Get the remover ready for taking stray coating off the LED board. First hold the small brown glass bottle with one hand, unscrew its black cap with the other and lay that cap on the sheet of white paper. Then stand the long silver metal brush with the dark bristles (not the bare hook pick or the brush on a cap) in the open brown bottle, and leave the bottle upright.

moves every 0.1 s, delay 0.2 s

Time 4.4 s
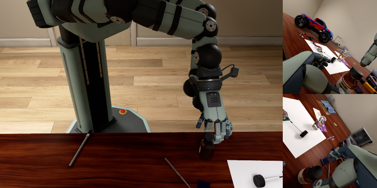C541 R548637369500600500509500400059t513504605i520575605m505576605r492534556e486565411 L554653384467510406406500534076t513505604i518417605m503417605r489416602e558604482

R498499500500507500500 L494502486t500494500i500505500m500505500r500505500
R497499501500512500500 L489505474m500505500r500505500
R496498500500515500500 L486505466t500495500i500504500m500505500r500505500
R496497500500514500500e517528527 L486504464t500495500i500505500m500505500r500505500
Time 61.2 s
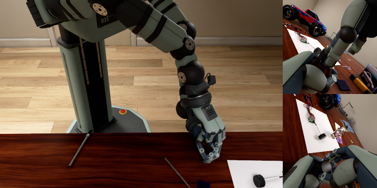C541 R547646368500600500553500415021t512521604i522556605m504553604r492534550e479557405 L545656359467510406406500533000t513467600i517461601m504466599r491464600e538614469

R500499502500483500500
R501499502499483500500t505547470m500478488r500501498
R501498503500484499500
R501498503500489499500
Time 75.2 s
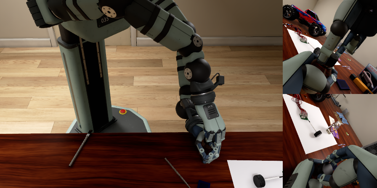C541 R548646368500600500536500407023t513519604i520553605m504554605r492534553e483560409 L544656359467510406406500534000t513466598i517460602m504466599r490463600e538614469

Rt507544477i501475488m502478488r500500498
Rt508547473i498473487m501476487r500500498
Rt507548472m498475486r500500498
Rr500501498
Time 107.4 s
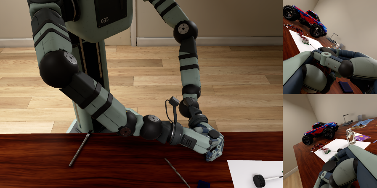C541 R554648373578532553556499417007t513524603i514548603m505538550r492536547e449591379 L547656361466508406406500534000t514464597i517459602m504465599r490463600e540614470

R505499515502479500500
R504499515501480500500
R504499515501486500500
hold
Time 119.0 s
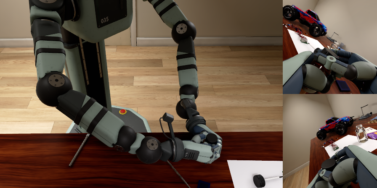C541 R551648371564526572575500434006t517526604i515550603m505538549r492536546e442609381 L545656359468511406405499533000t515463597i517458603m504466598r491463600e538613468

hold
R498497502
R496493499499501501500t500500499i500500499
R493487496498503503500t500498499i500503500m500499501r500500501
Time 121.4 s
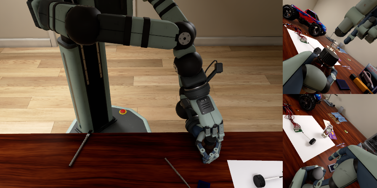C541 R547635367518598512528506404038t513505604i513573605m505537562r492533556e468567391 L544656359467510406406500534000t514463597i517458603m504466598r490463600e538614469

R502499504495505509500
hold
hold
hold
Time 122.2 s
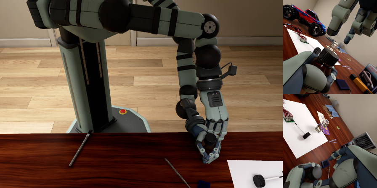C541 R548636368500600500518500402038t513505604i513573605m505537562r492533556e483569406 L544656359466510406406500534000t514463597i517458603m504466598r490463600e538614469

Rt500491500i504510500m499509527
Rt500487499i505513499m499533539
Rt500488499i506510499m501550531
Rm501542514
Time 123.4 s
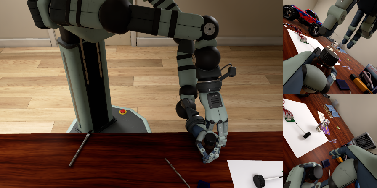C541 R548638368500600500518500402078t513496604i520586605m505586606r492533556e483570405 L545656359466510406406500534000t514463597i517459602m504466598r490464599e538614469

R498513501t500505500i500496500m500496500
R498509501t500506500i500496500m500496500
Rt500506500i500496500m500496500
R499500501t500506500i500496500m500495500
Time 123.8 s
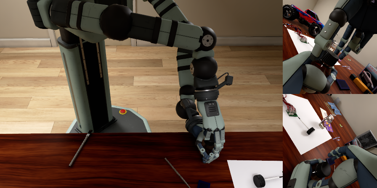C541 R548645369500600500518500402066t513503604i520580606m505582606r492533556e484574404 L545656359466510406406500534000t514463597i517459603m504466598r490464599e538614469

Rt500505500i500496500m500495500
Rt500504500i500496500m500495500
Rt500504500i500496500m500495500
Ri500496500m500495500 Lt505477487i498523486r500501500
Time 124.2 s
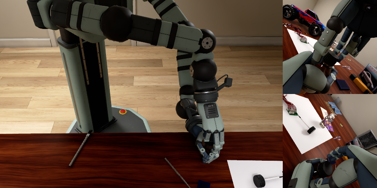C541 R548646369500600500518500402053t513509604i520575605m505576606r492533556e484574404 L545656359466510406406500534000t514463597i517459603m504466598r490464599e538614469

Rt500503500i500495500m500495500
Rt500503500i500495500m500495500
Rt500503500i500495500m500495500
Rt500503500i500495500m500495500
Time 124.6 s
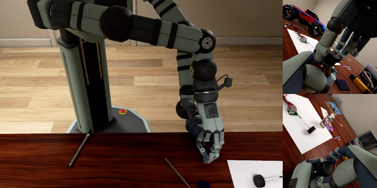C541 R548646369500600500518500402044t513513604i520570605m505570606r492533556e484574404 L545656359466510406406500534000t514463597i517459603m504466598r490464599e538614469

Rt500503500i500495500m500494500
Rt500503500i500495500m500494500
Rt500504500i500494500m500494500
Rt500501500i500494500m500494500
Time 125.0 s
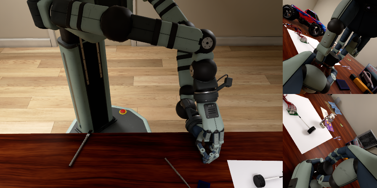C541 R548646369500600500518500402034t513517604i520563606m505563606r492533556e484574404 L545656359466510406406500534000t514463597i517459603m504466598r490463600e538614469

Rt500499500i500494500m500494500 Lr501503499
Rt500502500i500499500m500499500
Rt502523494i499491497m500491496r500500499
Rt505541482i497482493m500482491r500500497
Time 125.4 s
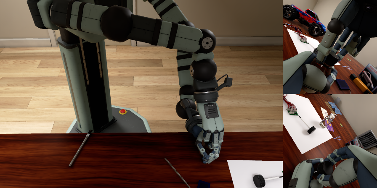C541 R548646369500600500518500402028t513517605i520557606m505557606r492533556e484574404 L544656359466510406406500534000t514463597i517459603m504466598r490463600e538614469

Rt507549469i496474488m499476486
Rt507547470r500500497
Rt507548469i496473487m498474485r500500498
Ri493473488r500500498
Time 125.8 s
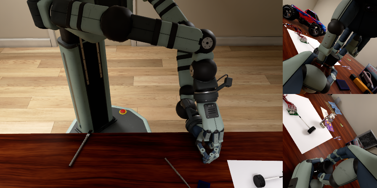C541 R548646369499600500518501402023t513521604i521556605m506556605r492534553e484574404 L545656359466510406406500534000t514463597i517459603m504466598r490464600e538614469

Rr500500498
hold
Ri495473487r500500498
hold
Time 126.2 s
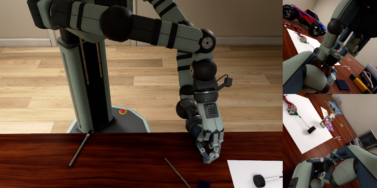C541 R548646369499600501518501402022t513521604i521556605m505556605r492534551e484574404 L545656359466510406406500534000t514463597i517459603m504466598r490464600e538614468

hold
R499499501499492500500r500501499
R499499502499484500500
R497499503499481500500e481495479
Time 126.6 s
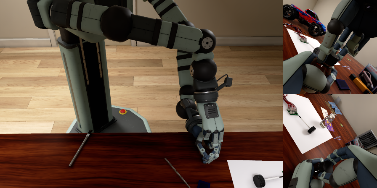C541 R548646369500600501518501402022t513521604i520556605m504556605r492534549e484574404 L544656359466510406406500534000t514463597i517459603m504466598r490464600e538614469

R497499504500482500500
R499499504500489500500t502547469i497471486m500476486r500501499
hold
hold
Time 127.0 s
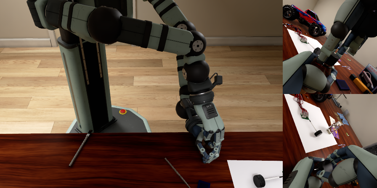C541 R547646369499600500541500409021t519522604i519558606m504554605r492535548e476571396 L544656359467510406406500533000t514463597i517459603m504466598r490464600e538614469

Rt499546470r500501499
R499499503501498500500
R498499504501493500500
R498498505500488500500
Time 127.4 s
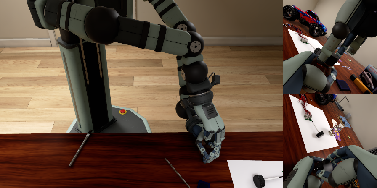C541 R547646369499600499544500410021t519522604i519558606m503554605r492536547e476571396 L545656359467509406406500533000t514463597i517459603m504466598r490464600e538614469

R498498507500485500500t497545471
R498498507500484500500
R498499507501489500500
R499499507501495500500t494543472i497467485
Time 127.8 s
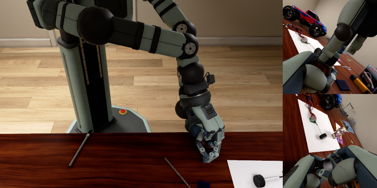C541 R547646370499600499556500417021t521524604i519559606m503554605r492536546e472570393 L545656360468509406405500533000t515463597i517459603m504466598r490464600e538614469

Lt504477487r501504498
Rt492542472m501476486
R500498506501497500500
R499498506501494500500
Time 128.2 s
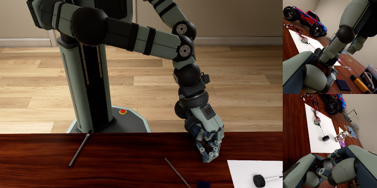C541 R546646370500600499562499421020t522525603i519560606m503554605r492536546e469569391 L544656360468509406405500532000t515463597i517459603m504466598r491464600e538614469

R499498506501491500500
hold
hold
R499499506501497501500
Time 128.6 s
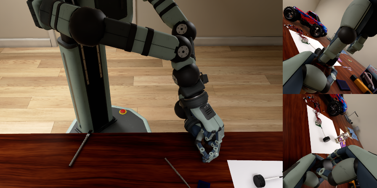C541 R546646370500600499566499425020t522525603i519560606m503555605r492536546e468569390 L544656360469509406405500531000t514463597i517459603m504466598r491464599e538614469

hold
Rt499542473i495469486m499470483
R498499504500498501500t507541476i495473488
R497499503500493501500
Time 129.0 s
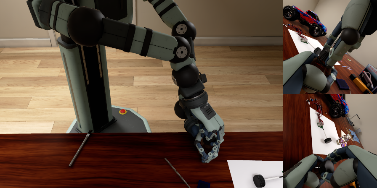C541 R547646370500600499568499427021t505526602i521557605m505560606r492536546e467569389 L544656359467510406405500533000t514463597i517459603m504466598r491464599e538614468

R495498502500488502500t521537480i495481492
R494498501501491502500t526536480i496483492m494469483
Rt528536479i496482491 Lt503477487r500501499
Rt530538477i499479489m495469482
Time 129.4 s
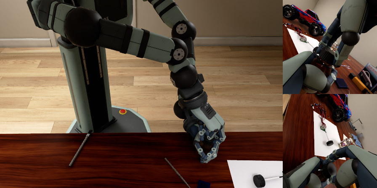C541 R547646371501600499575498434012t490530598i520549603m509559606r492536546e465568388 L543656359467510406406499533000t515464597i517459603m504467598r491465599e538614468

R496499501t530539476m496468482
R497499502t524534484i495485493m496474488
R498499500t507513497i498494498m498490497
R499498499t497501499i500498500m500499500
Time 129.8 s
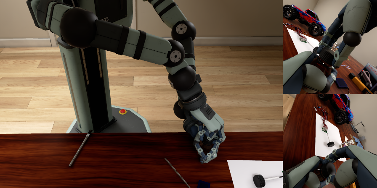C541 R547646371502600500577499436015t494528600i521550604m508560606r492536546e464568387 L543656359467510406406500533000t514464597i517459603m504466598r491465599e538614468

R499498498t496501498i500497499m501500500
R500498497i500498499
R500498497t499500499m500500499
R500498497t499498499i499500499m500502499
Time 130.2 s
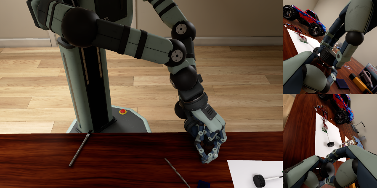C541 R547646370501600500577500436020t494526601i522553605m508562606r492536546e464568388 L544656359467510406406500533000t514463597i517459603m504466598r491464599e538614468

Rt506492502i499506500m499506499r500499503
Rt514487504i498512500m498508500r500498505
Rt515489504i498514500r500498506
Rt512495502i498509500r500499505
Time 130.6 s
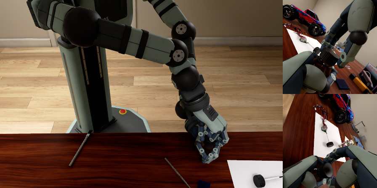C541 R548645369500600500577500436025t494523600i522556605m508564605r492536547e465568388 L544656359467510406406500534000t514463597i517459603m504466598r491464599e538614468

Rt508504501i499498501m499497500r500500504
Rt505509501i500491501m499493500r500500503
Rt503511501i500488501m499490500
Rt501504500i500492500m500489500
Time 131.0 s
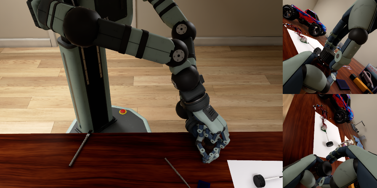C541 R548645369500600500577500436042t510514604i520567605m506569606r492534554e465568388 L544656359466510406406500534000t514463597i517459603m504466598r491464599e538614469

Rt501501500i500498500m500495500 Lr500501500
Rt501506498i499496498m500500499r500500499
Rt501513497i499494498m500499498r500500497
Rt502516496i499492498m500497498
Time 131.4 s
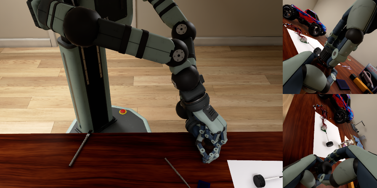C541 R548645369500600500577500436027t512519605i520559606m505558606r492534556e465568388 L544656359466510406406500534000t514463597i517459603m504466598r491464599e538614469

R499499501499496500500r500500498
R499499501499479500500i499491498m500496499r500500498
R499499501500461500500r500500498e483506488
R499499500500453500500r500500498
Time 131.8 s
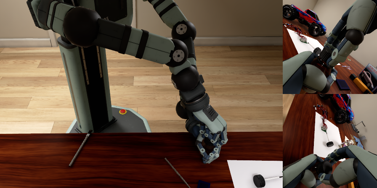C541 R547645369500600500578500438025t512521604i520559606m505559604r492534553e465568388 L545656359466510406406500534000t514463597i517459603m504466598r490464600e538614469

R499499500500450500500t501514496r500500498
R499499501500450500500
R499499502500451500500t500514496r500500498
R499499503500461500500
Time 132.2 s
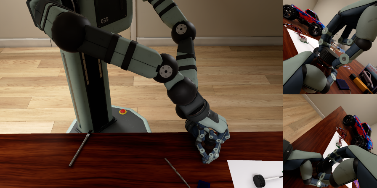C541 R547645368499600500600501496025t513521604i521559606m505558604r492534550e460570385 L544656359466510406406500534000t514463597i517459603m504466598r490464599e538614469

R498499502500473500500
R498499502500479500500r500501499
R498500502500480500500
R498500502499482501500
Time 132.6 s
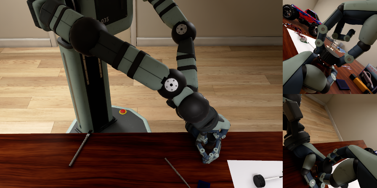C541 R548645368500600500586500551025t513521604i521559606m505558604r492534548e468575389 L544656359467510406406500534000t514463597i517459603m504466598r490464600e538614468

R497500502499489501500
R497499503i498490498r500501499
hold
hold
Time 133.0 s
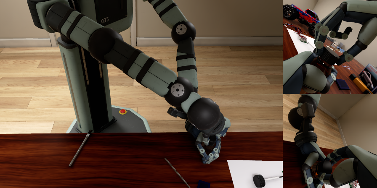C541 R548645368500600500570500571025t513522604i521559606m505558604r492535548e477585396 L544657359467510406406500534000t514463597i517459603m504466598r490464600e538614468

Rt500510498i499493499m500497500
Rt500503500i500498500m500499500
Rt500499500i501500500m500500499
Ri500501500m500501500
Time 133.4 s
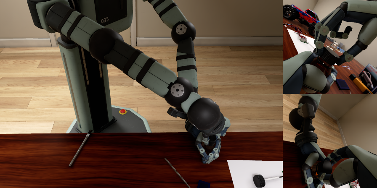C541 R548645368500600500570500571025t513521604i520559606m505559605r492536547e476585396 L544656359467510406406500534000t514463597i517459603m504466598r490464600e538614468

Rt500499500m500501500
Rt500499500i499501500
Rt500497500i500503500m500503500
Rt500493500i500506499m500508500r500499503
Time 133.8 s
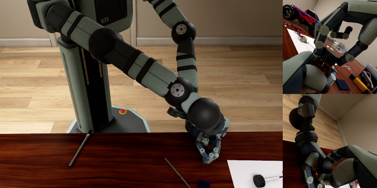C541 R548645368500600500571500571028t513520605i521561606m505560605r492536547e476585395 L544656359467510406406500533000t514463597i517459603m504466598r490463600e538614468

Rm500508500r500498505
Ri499502500m500504501r500498506
Rm500500501r500499505
Rm500498500
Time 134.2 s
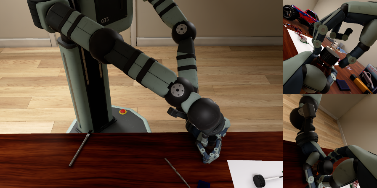C541 R548645368499600500571500571040t513514605i520566605m505567605r492535550e476585396 L545656359467510406406500533000t514463597i517459603m504466598r490463600e538614469

R498499503500502500500r500500502
R498499502500509500500
R498498502500517500500r500500501
R498498503500520500500
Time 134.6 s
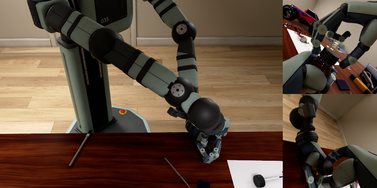C541 R548645368499600500571500570041t513513605i520566606m505567605r492534554e476584395 L545656359467510406406500534000t514463597i517459603m504466598r490463600e538614469

R498498503500520500500
R499498502500527500500
R500499502500538500500
R500499502500545499500
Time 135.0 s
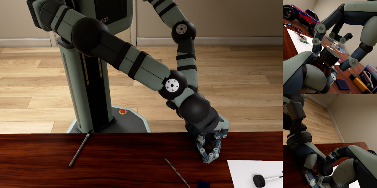C541 R547645369499600500587501548041t513513605i520566606m505567605r492534555e468575389 L544656359466510406406500534000t514463597i517459603m504466598r490463600e538614469

R500498501499547499500
R500498501499548500500
R501499501500548500500
R501499501500548500500
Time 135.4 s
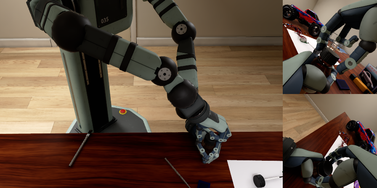C541 R547645369500600500599500489041t513513605i520566606m505567605r492534555e459569385 L544656359466510406406500534000t514463597i517459603m504466598r490463600e538614469

R501500501500548500500
R500500501499548500500
R500500501499548501500
R500500502500540501500
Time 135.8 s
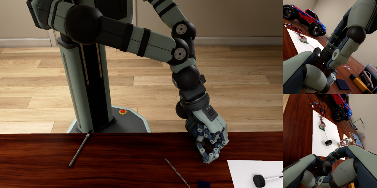C541 R547645368500600501567501426041t513513605i520566606m505567605r492534555e468567391 L544656359466510406406500534000t514463597i517459603m504466598r490463600e538614469

R500499503500524500500
R498499501500513500500e518507521
R497500500500510500500
R499499501500509500500
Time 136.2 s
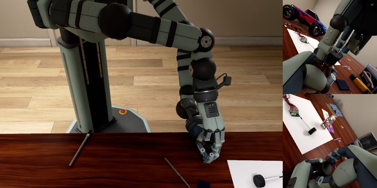C541 R548645369500600500519500402041t513513605i520566606m505567605r492534555e483573404 L545656359466510406406500534000t514463597i517459603m504466598r490463600e538614469

R499500502500509500500
R499500501499509500500e513511521
R498500500500509501500
R498499501500509500500
